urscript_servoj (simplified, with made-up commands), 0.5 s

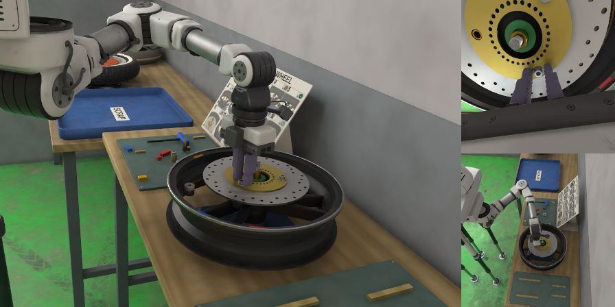R joints -53 101 89 127 80 84 -92, 614 -76 138, 0 0 -100, 30 -95 0, 21. Torso joints 647. Base. Camera 249 -801 541, 38 83 -40, 92 -38 8
servoj([-0.9196, 1.7671, 1.5451, 2.2186, 1.4005, 1.4725, -1.6022])
rq_move(207)
set_torso([0.647])
set_base([0.000, 0.000, 0.0000])

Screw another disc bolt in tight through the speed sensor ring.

servoj([-0.9231, 1.8235, 1.5711, 2.2218, 1.3699, 1.4190, -2.3774])
rq_move(255)
set_base([0.000, 0.000, 0.0001])
